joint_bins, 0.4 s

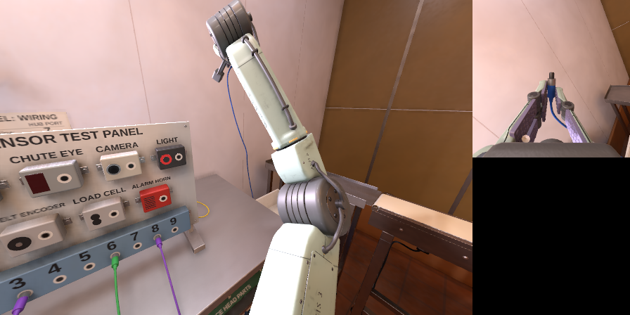R joints 57 115 -36 72 43 -75 64, 810 -260 1481, 92 -39 0, -33 -76 -56, 13. Torso joints 581. Base. Head -22 19. Camera 242 -36 1353, 87 -36 -33, -38 -92 0

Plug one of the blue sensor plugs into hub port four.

128 128 126 129 113 150 108 1 129 128 128 128 128 128
